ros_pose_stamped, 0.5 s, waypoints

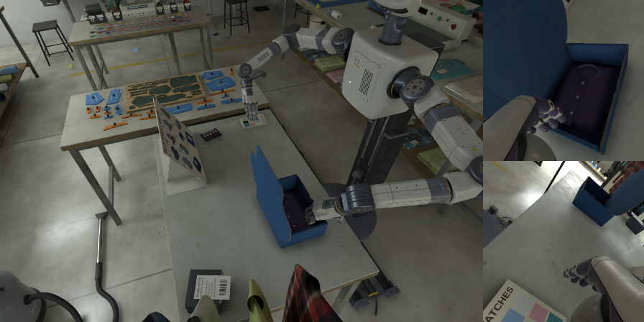R 452 -396 874, 0 0 -100, 7 100 0, 96, tips 15 -12 123, 21 105 125, 4 106 126, -12 107 122, -27 101 104. L 451 383 942, -24 -2 -97, -74 65 17, 77, tips 15 -1 125, 21 -93 125, 4 -93 125, -12 -94 122, -28 -95 107. Base. Camera 877 836 1799, -19 -68 -71, -95 30 -4
right_pose: {position: {x: 0.4520, y: -0.3965, z: 0.8736}, orientation: {x: 0.034, y: 0.999, z: 0.001, w: 0.002}}
right_gripper: {position: 0.0960}
right_thumb: {thumb_x: 0.0152, thumb_y: -0.0120, thumb_z: 0.1231}
right_index: {index_x: 0.0211, index_y: 0.1049, index_z: 0.1245}
right_middle: {middle_x: 0.0036, middle_y: 0.1060, middle_z: 0.1256}
right_ring: {ring_x: -0.0124, ring_y: 0.1071, ring_z: 0.1216}
right_little: {little_x: -0.0273, little_y: 0.1011, little_z: 0.1040}
left_pose: {position: {x: 0.4511, y: 0.3829, z: 0.9423}, orientation: {x: 0.413, y: -0.902, z: -0.042, w: 0.116}}
left_gripper: {position: 0.0773}
left_thumb: {thumb_x: 0.0150, thumb_y: -0.0008, thumb_z: 0.1247}
left_index: {index_x: 0.0211, index_y: -0.0932, index_z: 0.1254}
left_middle: {middle_x: 0.0042, middle_y: -0.0930, middle_z: 0.1252}
left_ring: {ring_x: -0.0124, ring_y: -0.0941, ring_z: 0.1217}
left_little: {little_x: -0.0276, little_y: -0.0951, little_z: 0.1070}
base: {forward: 0.0000, left: 0.0000, turn_left: 0.000}

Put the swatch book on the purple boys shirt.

right_pose: {position: {x: 0.4500, y: -0.4185, z: 0.8705}, orientation: {x: 0.030, y: 1.000, z: 0.000, w: 0.002}}
right_thumb: {thumb_x: 0.0147, thumb_y: -0.0117, thumb_z: 0.1236}
right_index: {index_x: 0.0211, index_y: 0.1048, index_z: 0.1242}
right_middle: {middle_x: 0.0036, middle_y: 0.1063, middle_z: 0.1256}
right_ring: {ring_x: -0.0128, ring_y: 0.1073, ring_z: 0.1217}
right_little: {little_x: -0.0280, little_y: 0.1041, little_z: 0.1020}
left_pose: {position: {x: 0.4512, y: 0.3830, z: 0.9422}, orientation: {x: 0.413, y: -0.902, z: -0.042, w: 0.116}}
left_thumb: {thumb_x: 0.0152, thumb_y: -0.0004, thumb_z: 0.1247}
left_middle: {middle_x: 0.0042, middle_y: -0.0932, middle_z: 0.1252}
left_ring: {ring_x: -0.0124, ring_y: -0.0939, ring_z: 0.1217}
left_little: {little_x: -0.0277, little_y: -0.0957, little_z: 0.1068}
base: {forward: 0.0000, left: -0.0002, turn_left: 0.000}
